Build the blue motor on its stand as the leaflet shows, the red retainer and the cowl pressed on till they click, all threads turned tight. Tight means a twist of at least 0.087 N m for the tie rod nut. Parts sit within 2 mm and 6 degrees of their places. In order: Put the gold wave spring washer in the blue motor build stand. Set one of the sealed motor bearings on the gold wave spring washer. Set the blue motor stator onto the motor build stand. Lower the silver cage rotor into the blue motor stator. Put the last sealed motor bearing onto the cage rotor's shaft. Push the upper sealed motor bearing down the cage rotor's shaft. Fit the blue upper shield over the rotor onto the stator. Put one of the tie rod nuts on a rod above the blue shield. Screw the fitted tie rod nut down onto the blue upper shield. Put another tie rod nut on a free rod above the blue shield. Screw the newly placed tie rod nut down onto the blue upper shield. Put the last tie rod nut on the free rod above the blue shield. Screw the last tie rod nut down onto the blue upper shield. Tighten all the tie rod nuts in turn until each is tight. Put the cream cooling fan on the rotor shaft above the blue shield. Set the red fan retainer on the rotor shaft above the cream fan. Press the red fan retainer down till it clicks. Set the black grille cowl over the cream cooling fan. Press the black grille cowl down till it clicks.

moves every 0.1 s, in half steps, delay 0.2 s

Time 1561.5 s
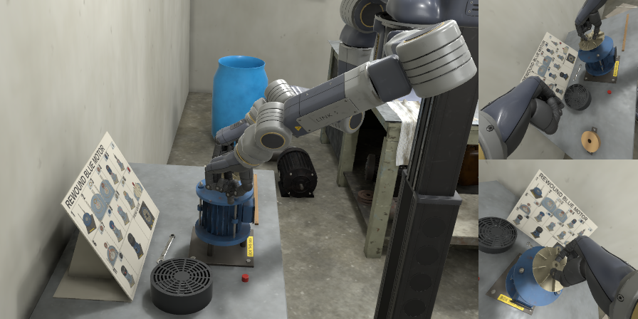C525 R502662579492600500400492498006t516533624i515564625m507545563r490543556l478542551e586640631 L505644505500600500570501428000t521456580i517452625m506456574r490460566l478461559e577550451

hold
R501500503
R501502503
R502504504
R502506504
R502506504
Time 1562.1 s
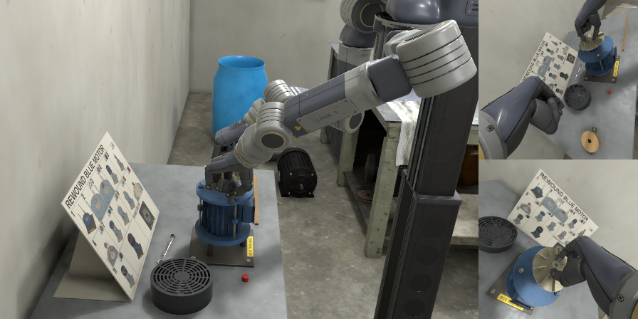C525 R501663579493600501400493497006t516533624i515564625m507545563r490543556l478542551e586640631 L505644505500600500570501428000t521456580i517452625m506456574r490460566l478461559e577550451

R502506501
R502506501
R502506501
R502508504
R502510504
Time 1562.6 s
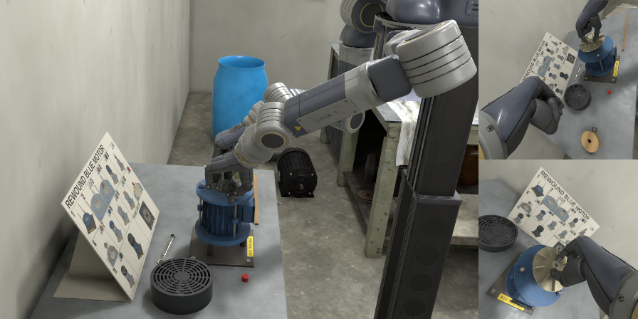C525 R501665579493600501400493497006t516533624i515564625m507545563r490543556l478542551e586640631 L505644505500600500570501428000t521456580i517452625m506456574r490460566l478461559e577550451

R501510503
R502510501
R503510502
R502510504
R501508503
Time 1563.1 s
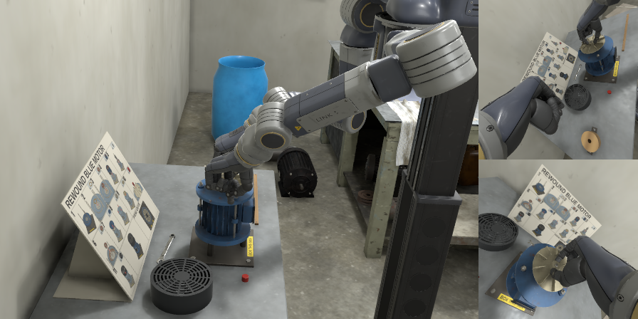C525 R501668579493600501400493497006t516533624i515564625m507545563r490543556l478542551e587640632 L505644505500600500570501428000t521456580i517452625m506456574r490460566l478461559e577550451

R502506501
hold
hold
hold
Rt500509497i501491497
Rt500501500i500500501
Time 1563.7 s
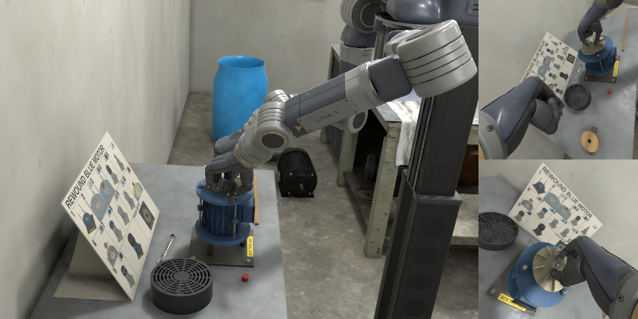C525 R501669579493600501400493497006t516533624i515564625m507545563r490543556l478542551e588640632 L505644505500600500570501428000t521456580i517452625m506456574r490460566l478461559e577550451

Rt500499500i500502500
Rt500497500i500503500
Rt500496500i500503499
Ri500503500
Rt500497500i500503500
hold
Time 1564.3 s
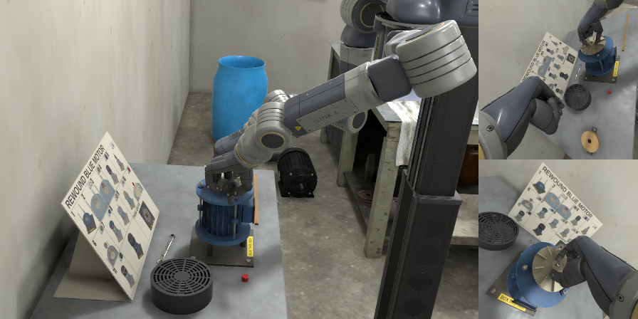C525 R501669579493600501400493497011t516530624i515567625m507545563r490543556l478542551e588640632 L505644505500600500570501428000t521456580i517452625m506456574r490460566l478461559e577550451

R503494502
R503480502t500498500
R501464503i500499500m500500501
R501456503t500498500m500499505r500498504l501498503
R502462501t500498501m500500506l500499503
R503480502t500498501i500500501m500500506r500498507l500499504
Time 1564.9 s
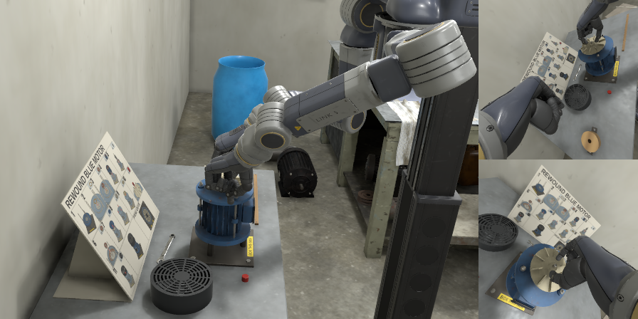C525 R501665580493600500400493497015t516527623i515569625m507545563r490543556l478542551e587640632 L505644505500600500570501428000t521456580i517452625m506456574r490460566l478461559e577550451

Rm500500503r500499504l500499502
Rt500499500i500501500m499500502l501498504
Rm499500502r500500502
Rt499498500i500502500m500500502
Rt499491502i501511502m500500512
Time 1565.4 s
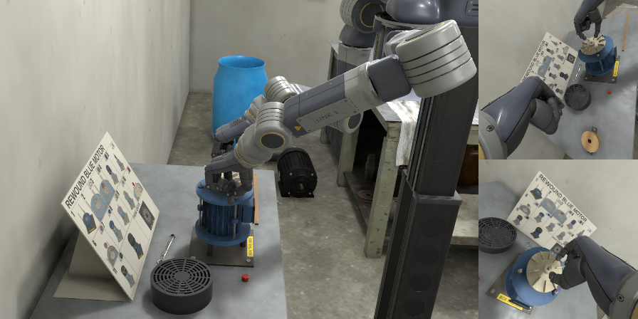C525 R501660580493600501400493497017t516525624i515569626m507544570r490541562l478540555e585640631 L505644505500600500570501428000t521456580i517452625m506456574r490460566l478461559e577550451

Rt499478502i502523502m499513536r500500501
Rt500469500i505528500m497541550r500500502l500500501
Rt501472497i507525497m500557541l500500502
Ri506515497m501550519
Rm502528503
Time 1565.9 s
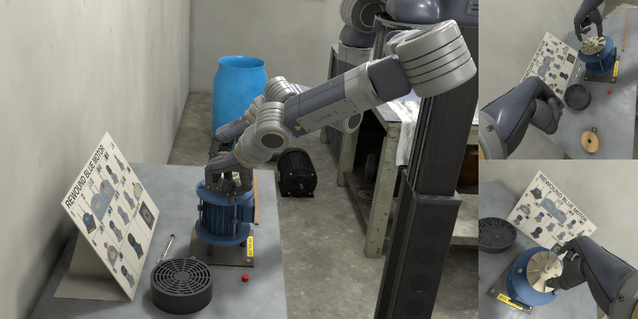C525 R501660580493600501400493497053t514505627i517591627m505555607r490541565l478539558e585640631 L505644505500600500570501428000t521456580i517452625m506456574r490460566l478461559e577550451

hold
hold
R504492477500498500500t500508501i500490501m500491500
R508486451499494497500t500511501i500485501m500488500
R515490428499486497500t500514501i500486501m500489500
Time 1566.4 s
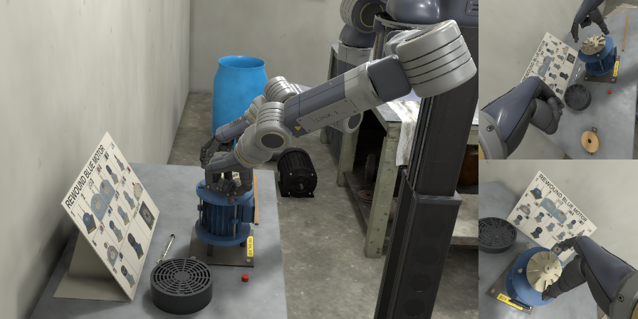C525 R501660580493600501400493497096t515488623i523606624m506606625r490541566l478539560e585640631 L505644505500600500570501428000t521456580i517452625m506456574r490460566l478461559e577550451

R519502414499480497500t500512500i501489500m500489500
R526526413499480497500t500512500i501489500m500488500
R531550421499482497500t500513500i500489500m500488500
R532568431t500513500i500489500m500488500
R531578440498496499500t500511500i500495500m500489500e481496489
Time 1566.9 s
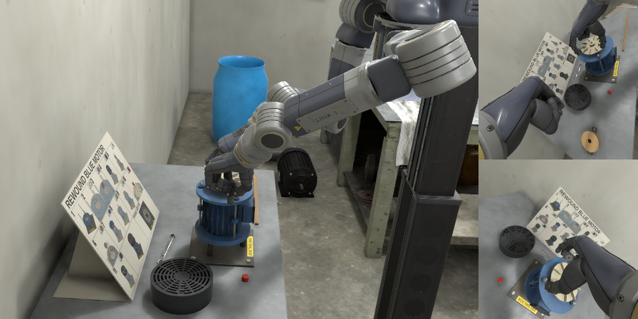C525 R505661560495600500401496484066t515506624i524586626m506588626r490541566l478539560e574639627 L505644505500600500570501428000t521456580i517452625m506456574r490460566l478461559e577550451

R530586450499498497500t500503500i500495500m500495500
R527592463499502497500t500502500i500497500m500496500
R524596475498500499500
R522600487499498497500t500508499i500495499m500495499r500500499l501501499
R518596501499496497500t500502500i500498500m500498500r500499500l501500500
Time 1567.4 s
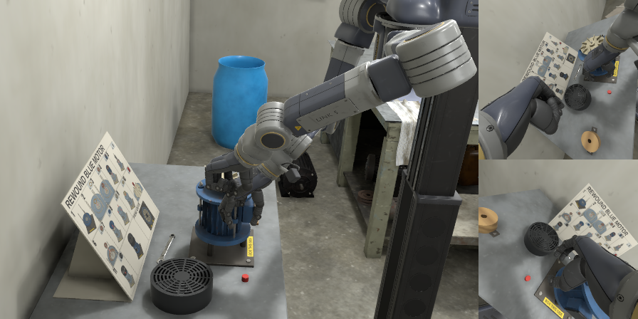C525 R513684543498600500402498480042t515518624i524575626m506575626r490541566l478539560e570637623 L505644505500600500570501428000t521456580i517452625m506456574r490460566l478461559e577550451

R513586510499494497500i500501500m500501500
R508568510i500502500
R503546507
R501524503
R502512501
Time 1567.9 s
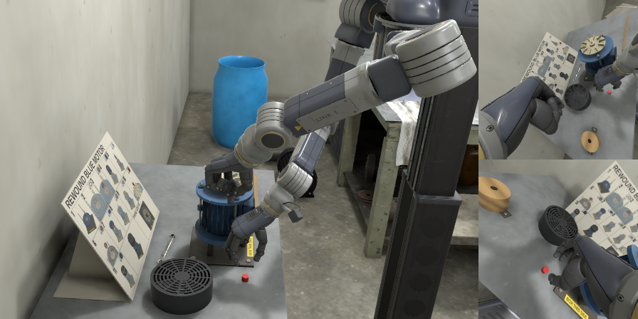C525 R517709543500600500403501476037t515521624i524573625m506573625r490540566l479539560e570637621 L505644505500600500570501428000t521456580i517452625m506456574r490460566l478461559e577550451

hold
hold
hold
R501518503t500505500i500496500m500495500
R501536503
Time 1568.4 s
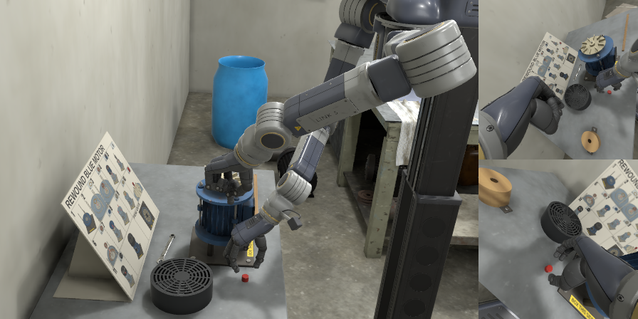C525 R517713543500600500403500476038t515521624i524573625m506574625r490540566l479539560e569637620 L505644505500600500570501428000t521456580i517452625m506456574r490460566l478461559e577550451

R502538501500498500500t500505500i500496500m500495500
R502530501t500505500i500496500m500495500
R502516501i500496500m500495500
Rt500504500i500496500m500495500
Rt500504500i500496500m500495500
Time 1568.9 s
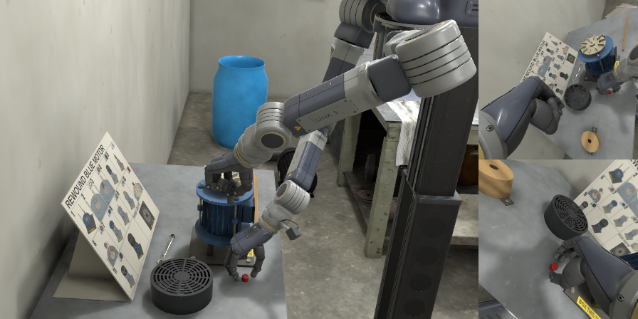C525 R517720543501600500403501476027t515526624i524569625m506568626r490540566l479539560e567636617 L505644505500600500570501428000t521456580i517452625m506456574r490460566l478461559e577550451

Rt499504500i500496500m500495500
Rt499504500i500496500m500495500
Rt500504500i500495500m500494500
R502500501t500500499i500495500m500499500
Ri500495500
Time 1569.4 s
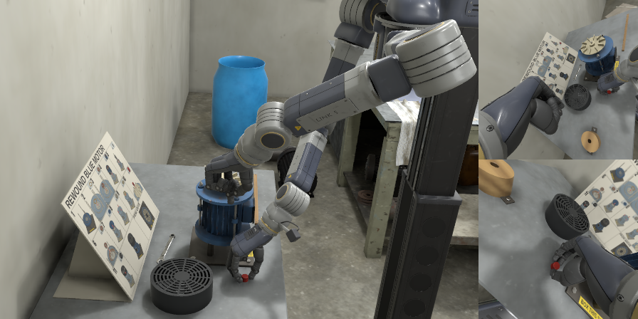C525 R517721543500600500403500476015t515532625i524562625m506561626r490540566l479539560e567636617 L505644505500600500570501428000t521456580i517452625m506456574r490460566l478461559e577550451

Ri500495500
Rt500505499i499499499m500496498
Rt501512498i499498499m500494498r500501498l500501498
Rm500494498r500500497l501500497
Rt501513496i499495498m500494497
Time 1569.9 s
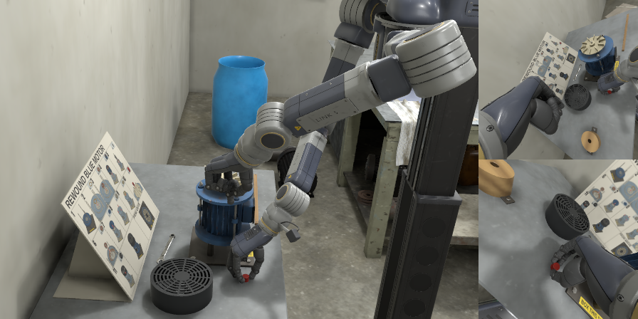C525 R517721543500600500403500476012t515531624i524557626m506559626r490540566l479539560e567636617 L505644505500600500570501428000t521456580i517452625m506456574r490460566l478461559e577550451

Ri499494498m500493497r500500497l501500497
Rt501511497r500500497
Rl500500498
Rr500500497l500500498
hold
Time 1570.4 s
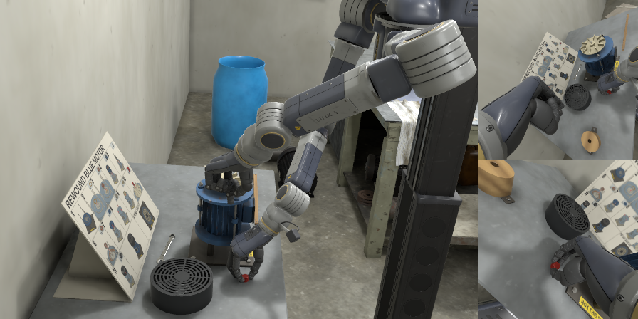C525 R517721543500600500403501476010t515533624i524558625m506558625r490540562l479539556e567636617 L505644505500600500570501428000t521456580i517452625m506456574r490460566l478461559e577550451

Rr500501497l500501498
R501496503
R501476503
R502454501t500512496r500501498l500501498
R500432500500498500500t500513496
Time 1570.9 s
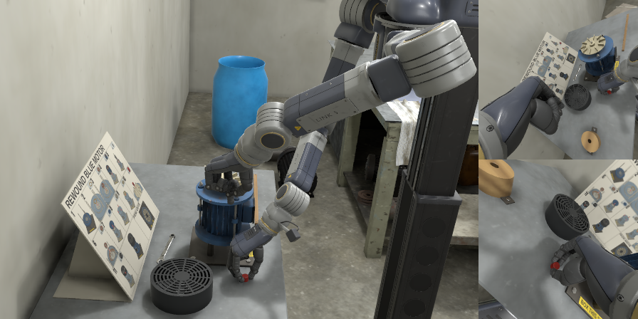C525 R517721543500600500403500476010t516533624i524558625m506558625r490541558l479540553e567636617 L505644505500600500570501428000t521456580i517452625m506456574r490460566l478461559e577550451

R498414499500494500500i499494498r500501499
R496404500500492500500t500514496m499492497r500502499l500501499
R492402502500490500500t501515495i498492497m499491496l500501500
R487402506500490500500t501516494
R486402512500492500500
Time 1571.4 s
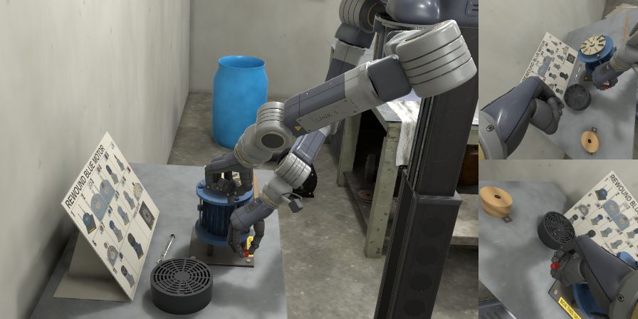C525 R516701542500600500404500472010t515533624i524558625m506558626r490542556l478541551e571638623 L505644505500600500570501428000t521456580i517452625m506456574r490460566l478461559e577550451

R485406521500494500500
R483410532
R481416544500500500500
R480422558500504500500
R480432569500506500500
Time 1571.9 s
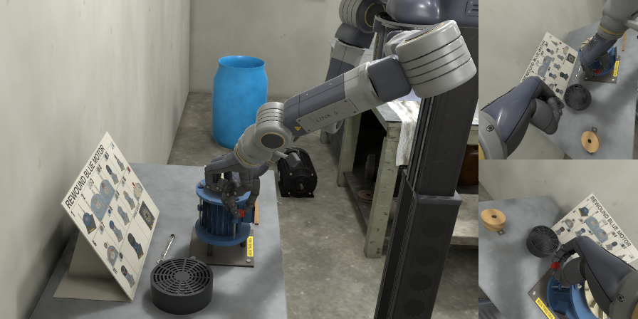C525 R511673548500600500406500466009t515534624i524558625m505558625r490543556l478542551e572638625 L505644505500600500570501428000t521456580i517452625m506456574r490460566l478461559e577550451

R477442577500508500500
R478458584500508500500
R476470591500508500500
R478488584500506500500
R480504572502504501500
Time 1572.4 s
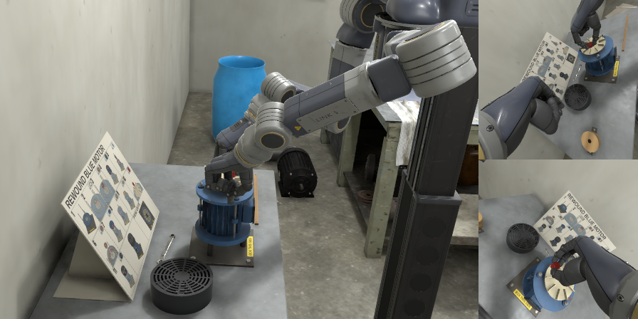C525 R504657568500600499404500472009t515534624i524558625m505558625r490543556l478542551e576639629 L505644505500600500570501428000t521456580i517452625m506456574r490460566l478461559e577550451

R488516547502504501500
R496524523
R500520507500502500500
R502512501t500515495
R502504501
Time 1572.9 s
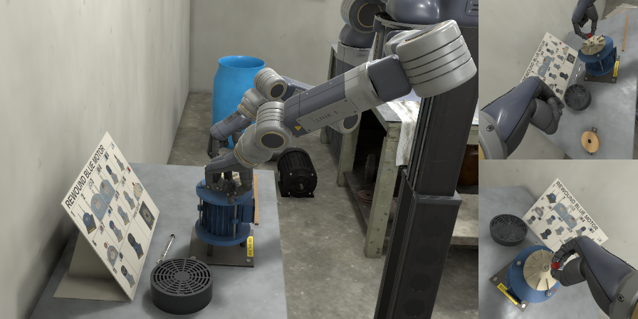C525 R500660582500600500403500475009t515534624i524558625m505558625r490543556l478542551e583640631 L505644505500600500570501428000t521456580i517452625m506456574r490460566l478461559e577550451

hold
hold
hold
R507502497502500504500t500512496i499493497m500493496
R511506490502500508500t500510497i499494498m500494497
